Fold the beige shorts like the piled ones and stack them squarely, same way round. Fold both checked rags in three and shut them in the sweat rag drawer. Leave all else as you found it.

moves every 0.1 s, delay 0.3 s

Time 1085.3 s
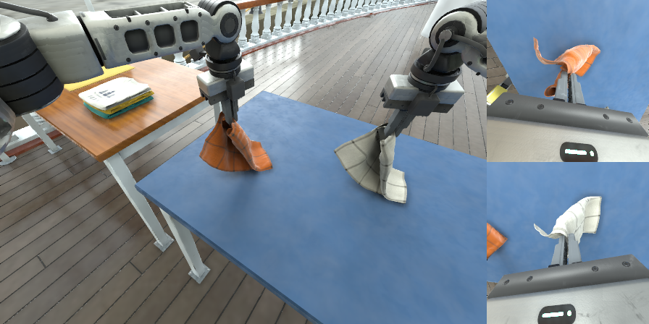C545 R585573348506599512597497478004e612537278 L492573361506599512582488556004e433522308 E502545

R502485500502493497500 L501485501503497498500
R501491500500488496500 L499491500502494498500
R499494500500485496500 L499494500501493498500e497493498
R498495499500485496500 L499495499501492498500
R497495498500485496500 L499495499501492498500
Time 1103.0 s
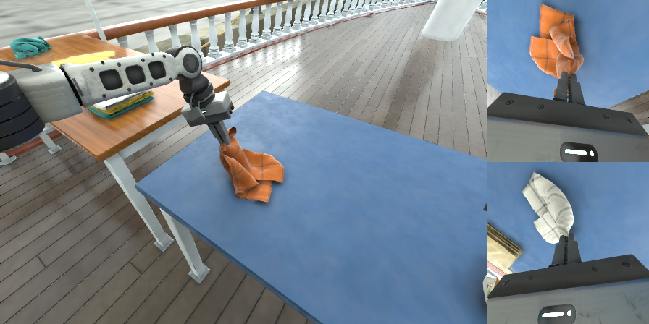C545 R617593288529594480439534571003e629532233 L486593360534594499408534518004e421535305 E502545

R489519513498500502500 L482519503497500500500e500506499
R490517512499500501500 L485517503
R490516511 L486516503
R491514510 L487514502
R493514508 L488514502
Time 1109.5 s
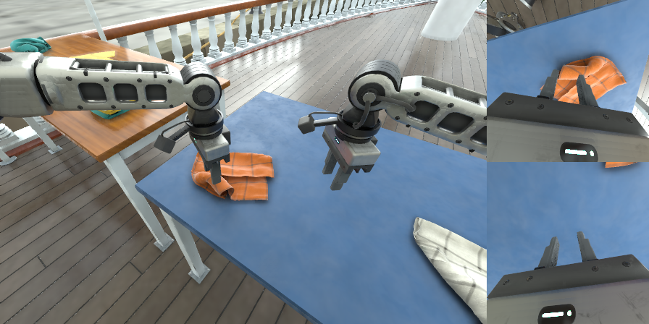C545 R546592326500600500491500600036e606544283 L481595331499600500455500589036e416527303 E502545

R483509502500506500500 L506507495500507500500
hold
L500500499
L500500500500500500500
R499500500 L497500501
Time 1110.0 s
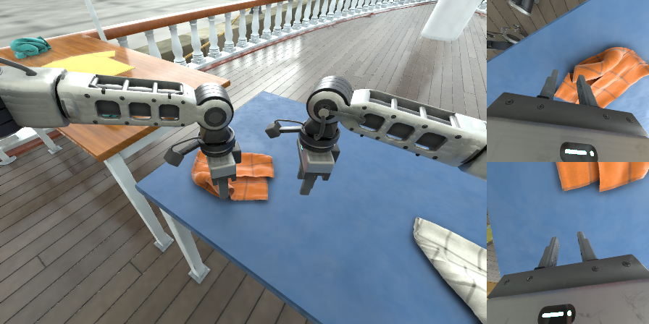C545 R534598327501600500507500600036e595549290 L486600327500600500472500596036e419530305 E502545

R495501501 L483496504
R491503502500499501500 L468492508e476493490
R488505503 L462492509e472491487
R488506504500499500500 L465492508
R488507504 L470493507
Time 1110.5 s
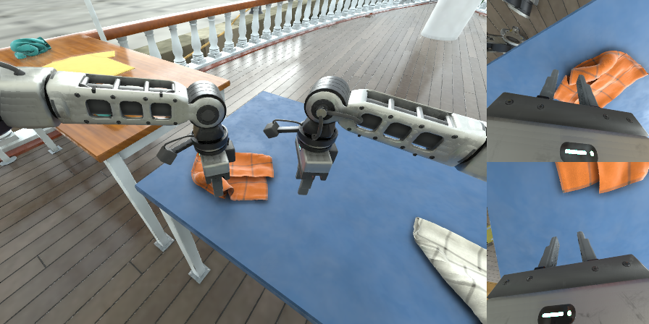C545 R532598328500600500506500600036e594549291 L481599328500600500472500596036e416530304 E502545

R487508504500499500500 L474495506
R486508504 L480496505
R487508504 L485497503
R487509505 L490499502
R486511505 L493500501
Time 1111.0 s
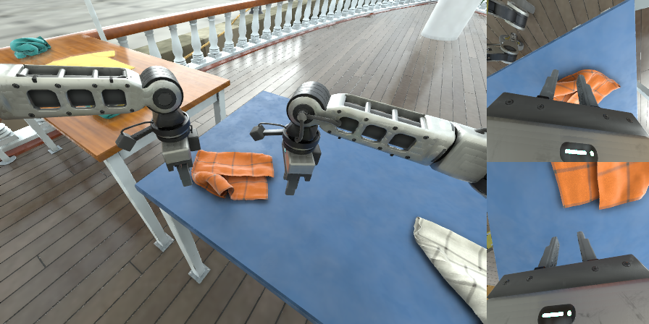C545 R526602330500600500505500600036e589550294 L464595332500600500472500596036e403527297 E502545

R485512505 L494500501
R485513505 L496500501
R485514506 L497500501
R486513506
R491508503
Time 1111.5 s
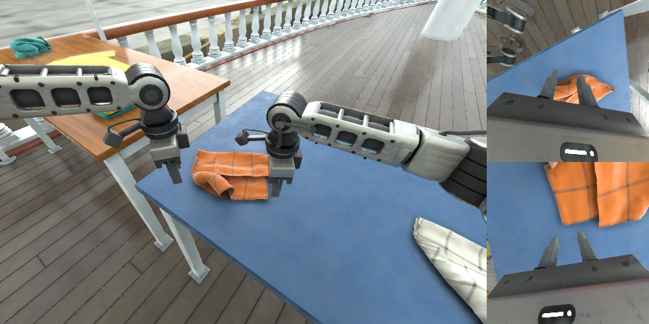C545 R518607332500600500505500600036e581553297 L459595333500600500472500596036e399527294 E502545

hold
L500500500
R500500500
R500501500
R500506500500499500500
R499511500
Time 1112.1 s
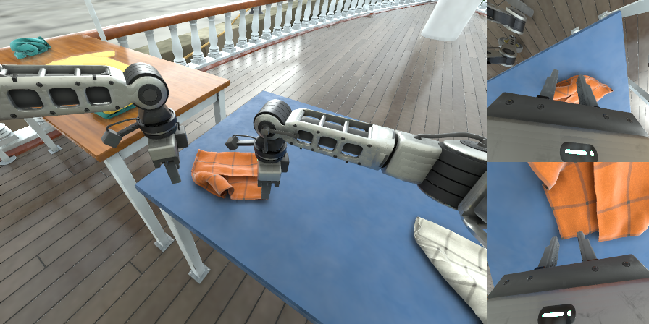C545 R513612334500600500504500600036e575555298 L458595333500600500472500596036e399527294 E502545

R499511500
R499509501
R500507500
R500506500
R500504500
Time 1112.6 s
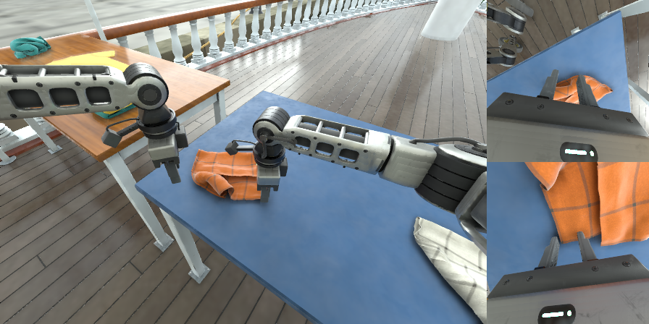C545 R513616334500600500504500600036e575557298 L458595333500600500472500596036e399527294 E502545

R500503500
hold
hold
R500502500500500500493
hold
hold
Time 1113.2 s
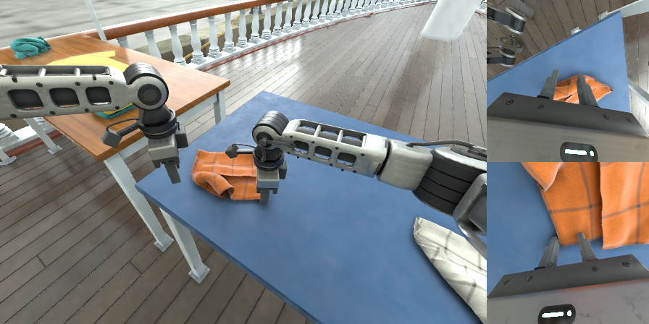C545 R512618334500600500504500600036e574558297 L458595333500600500472500596036e399527294 E502545

hold
R500502499500500500496
hold
hold
hold
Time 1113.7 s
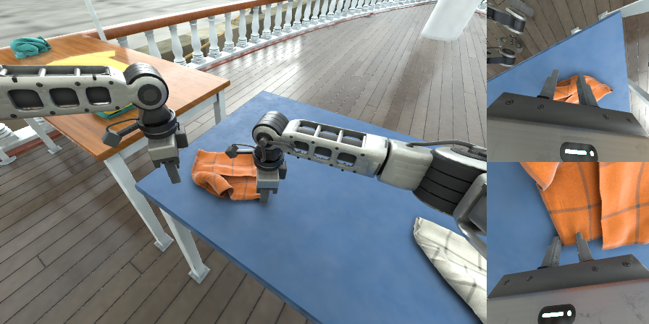C545 R512618335500600501504499600025e574558297 L458595333500600500472500596036e399527294 E502545

R500501499499500500494
hold
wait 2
R500502500499500500496
hold
hold
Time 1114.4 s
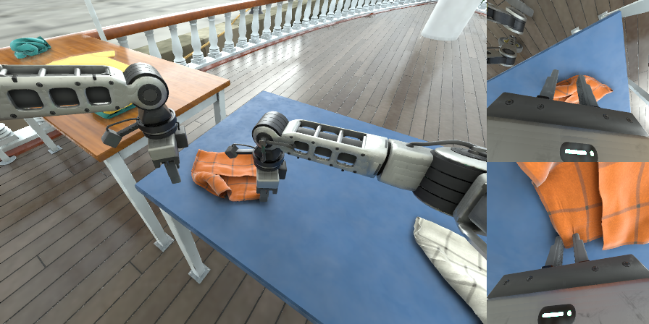C545 R512618334500600501504499600019e574558297 L458595333500600500472500596036e399527294 E502545

hold
R500502499500500500496
hold
hold
hold
